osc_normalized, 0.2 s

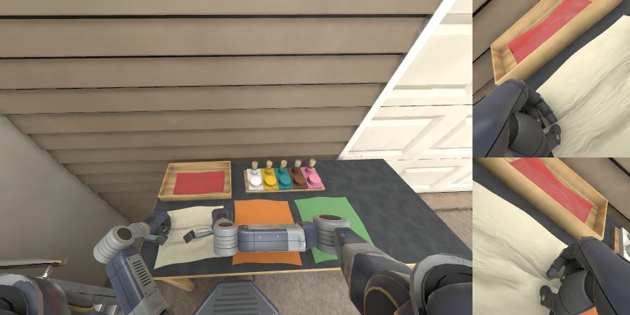R 360 64 13, -2 9 -100, 100 10 -1, 4, tips 16 34 121, 16 63 123, 7 43 72, -10 41 63, -21 39 57. L 357 265 11, -3 -8 -100, -99 11 2, 0, tips 16 -39 119, 17 -54 120, 7 -43 71, -10 -40 63, -21 -39 57. Base. Camera 114 -3 672, 70 -3 -72, -4 -100 0

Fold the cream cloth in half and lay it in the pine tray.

[-0.003, 0.004, -0.005, 0.000, 0.000, 0.000, 1.00, 0.005, 0.021, -0.007, 0.007, -0.021, -0.007, 0.000, 0.000, -0.016, 0.000, 0.000, -0.015, 0.005, 0.007, -0.009, 0.001, 0.004, -0.003, 0.000, 0.000, 0.000, 0.86, -0.015, 0.203, 0.065, -0.025, -0.210, 0.072, 0.000, 0.000, 0.019, 0.000, 0.001, 0.021, -0.003, 0.005, 0.020, 0.000, 0.000, 0.000]
